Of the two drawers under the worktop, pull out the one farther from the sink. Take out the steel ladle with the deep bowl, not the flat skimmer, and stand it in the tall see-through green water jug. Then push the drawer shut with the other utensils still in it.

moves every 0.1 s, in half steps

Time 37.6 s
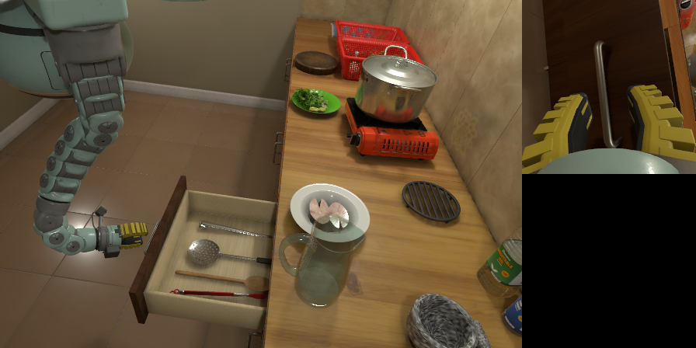C540 R425710412581536546541409499041e384657410

R473440428487480511500e464440452
R487430423485474515500
R495426424485474515500
R499430431485474515500e509444448
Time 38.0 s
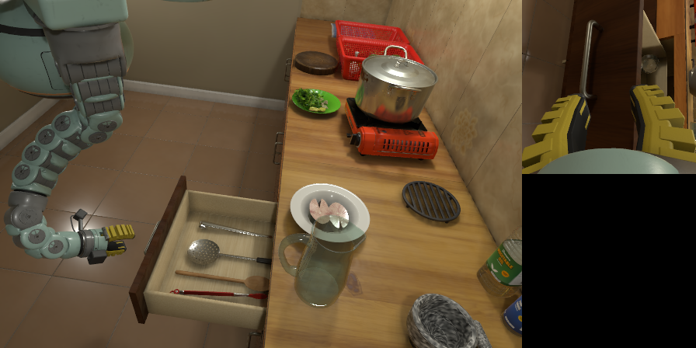C540 R422695396566550555549415518041e379643399

R502438440485472516500e516456459
R513452462485472516500e520474473
R523468484485474516500e521486485
R535484508483474516500e524494495
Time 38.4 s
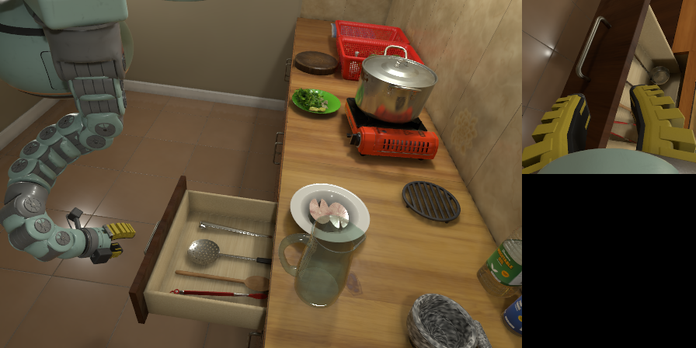C540 R425686389546566559555426539041e383637392

R544496527483472516500e530504502
R551500533483472516500e538514505
R553498532482474518500e544512498
R551498531482474518500
